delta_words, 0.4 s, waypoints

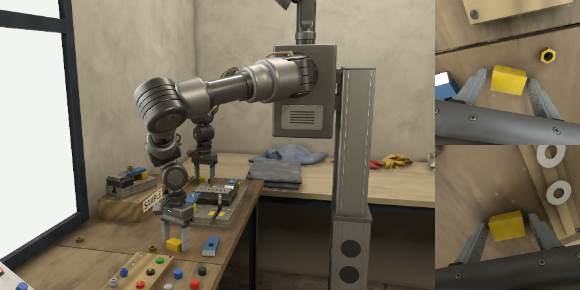R -64 522 1743, 0 100 0, -86 0 51, 66. L -129 521 1095, -1 100 0, -78 -1 62, 66. Base. Camera 542, 0 21 98, 100 1 0

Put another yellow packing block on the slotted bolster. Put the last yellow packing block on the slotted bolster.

R down 1 tipaway 0 close 56 L right 0 close 49 B500500500
